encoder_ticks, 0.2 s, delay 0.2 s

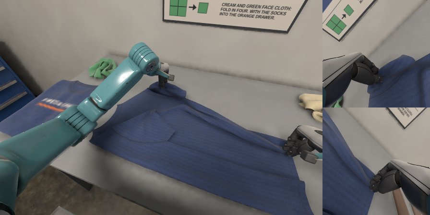R joints 78 69 -75 126 -139 67 -115, 523 -282 859, 9 0 -100, 100 0 9, 0, tips 13 37 125, 22 49 125, 2 51 126. L joints 62 24 -33 95 22 -86 33, 659 192 898, 14 0 -99, -99 0 -14, 0, tips 15 -39 125, 22 -52 126, 5 -49 125. Torso joints 211. Base. Head 20 46. Camera 186 28 1265, 66 24 -72, 34 -94 0
2931,2829,1195,3478,462,2812,735,0,13,37,125,22,49,125,2,51,126,2751,2315,1668,3130,2297,1071,2421,0,15,-39,125,22,-52,126,5,-49,125,211,0,0,2048,2276,2568

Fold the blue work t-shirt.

2904,2815,1176,3452,432,2787,743,0,21,80,101,17,23,110,5,37,117,2731,2286,1702,3111,2273,1069,2386,0,21,-81,101,18,-24,111,5,-36,118,227,0,0,2048,2278,2568
